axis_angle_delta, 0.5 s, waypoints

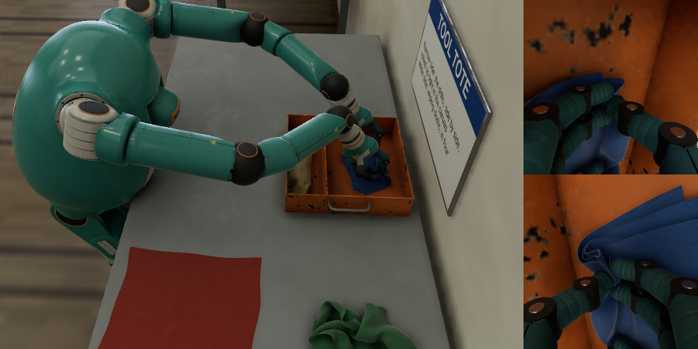R 726 -41 27, 54 8 -84, -84 3 -54, 0, tips 0 -6 145, 12 8 145, -12 6 147. L 725 56 29, 55 -7 -83, 84 6 54, 0, tips 0 4 146, 12 -6 147, -12 -5 147. Base. Camera 445 -1039 1022, -3 70 -71, 100 3 0

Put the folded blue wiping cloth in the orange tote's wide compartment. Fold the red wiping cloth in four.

right position: -2.6 -0.1 -0.1; rotation: -0.02 1.00 0.06 5.8; thumb: 0.0 2.8 -1.8; index: 0.0 -1.9 -1.0; middle: 0.0 -2.6 -1.5
left position: -2.6 0.0 -0.1; rotation: -0.05 0.99 -0.10 5.7; gripper: 0.1; thumb: 0.0 -3.2 -2.2; index: 0.0 2.6 -1.4; middle: 0.0 2.5 -1.5
base: 0.0 0.0 0.0
